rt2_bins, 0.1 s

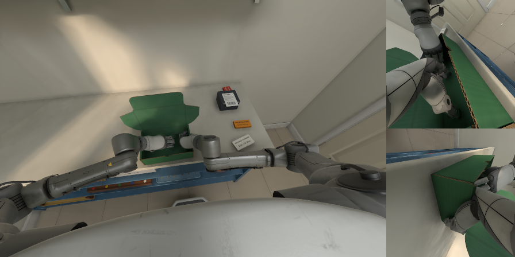R 504 -41 834, 81 -14 -57, -3 96 -29, 6, tips 17 39 132, 25 63 135, 6 60 134, -12 56 131. L 464 112 817, 36 -1 -93, -10 99 -5, 92, tips 10 3 133, 23 -105 135, 7 -104 135, -11 -105 131. Base. Head -8 56. Camera 119 -8 1479, 55 -8 -83, -14 -99 0

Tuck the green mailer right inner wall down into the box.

0 128 127 128 120 127 127 255 128 128 128 128 128 128 128 129 129 128 128 128 128 128 128 128 128 128 35 128 128 128 128 128 128 128 128 128 128 128 128 128 128 128 128 128
